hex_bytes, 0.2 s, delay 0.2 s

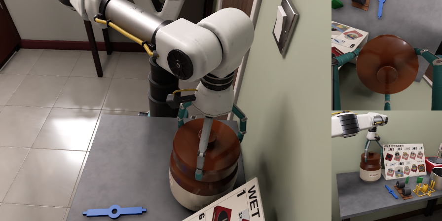R 87 513 377, 0 100 0, 30 0 95, 149, tips 0 -80 199, 70 42 200, -70 43 200. Camera 703, -1 72 70, 100 2 0

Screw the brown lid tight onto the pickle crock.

8027FC8037F7808CC73AB800800800800800800800800800
